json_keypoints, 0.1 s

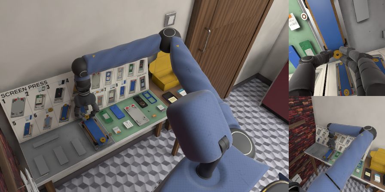R 768 -30 60, -1 0 -100, 45 89 -1, 16, tips 0 -21 176, 15 16 177, -15 19 178. Base. Camera -37 348 1057, 51 -52 -69, -64 -76 9
{"arm": {"points": [768.6, -29.5, 180.3, 759.7, -45.9, 60.5, 775.7, -14.0, 60.2], "thumb": [0.0, -20.7, 176.4], "index": [15.2, 16.0, 177.0], "middle": [-15.2, 19.0, 177.9]}, "base": [0.0, 0.0, 0.000]}

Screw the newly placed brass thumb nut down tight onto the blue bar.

{"arm": {"points": [769.5, -29.3, 181.2, 764.0, -38.6, 61.2, 774.3, -20.6, 61.1], "thumb": [0.0, 2.9, 165.9], "index": [15.2, 2.3, 171.6], "middle": [-15.2, 0.0, 169.9]}}
